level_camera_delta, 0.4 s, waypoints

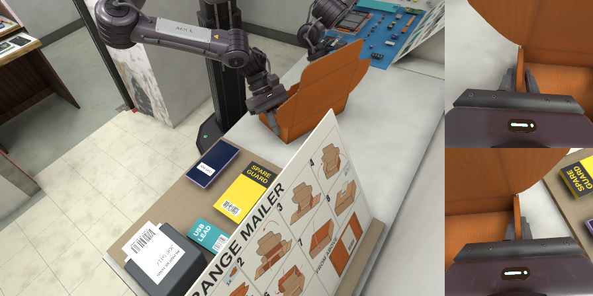R 100 597 550, 34 77 -55, -85 0 -52, 9. L 286 597 666, 33 77 -55, -85 0 -52, 26. Base. Camera 627, -9 77 64, 99 11 0

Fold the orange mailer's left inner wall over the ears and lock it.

R500504500500500500495 L497466510505513506500 B500500500
